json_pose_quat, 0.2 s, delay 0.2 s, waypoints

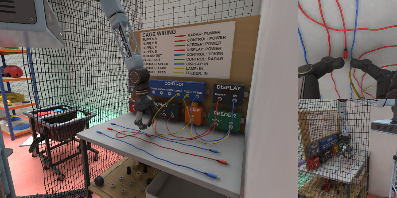R 531 265 54, 12 -8 -99, 86 51 7, 12, tips 0 -19 158, 30 125 157, 0 17 160, -30 122 159. Base. Camera 228 -478 390, 38 90 -22, 92 -39 0
{"arm": {"position": [0.531, 0.265, 0.054], "rotation": [0.073, 0.493, 0.867, -0.004], "gripper": 0.012, "thumb": [0.000, -0.019, 0.158], "index": [0.030, 0.125, 0.157], "middle": [0.000, 0.017, 0.160], "ring": [-0.030, 0.122, 0.159]}, "base": [0.000, 0.000, 0.000]}

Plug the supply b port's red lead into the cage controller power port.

{"arm": {"position": [0.528, 0.267, 0.050], "rotation": [0.073, 0.492, 0.867, -0.003], "gripper": 0.013, "index": [0.030, 0.124, 0.156], "middle": [0.000, 0.018, 0.160], "ring": [-0.030, 0.125, 0.156]}, "base": [0.000, 0.000, 0.001]}
